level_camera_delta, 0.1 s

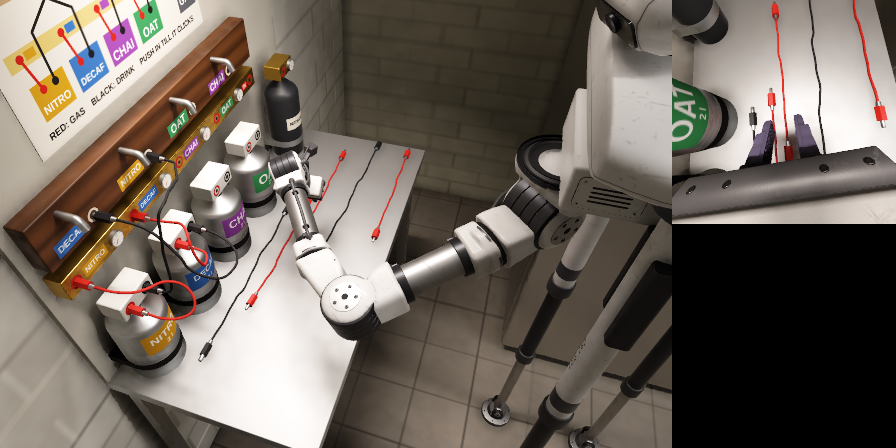R -105 880 932, 11 85 52, 97 1 -23, 28. Base. Camera 987, -3 73 69, 100 4 0

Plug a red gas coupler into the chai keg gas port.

R488526529501509500500 B500500500
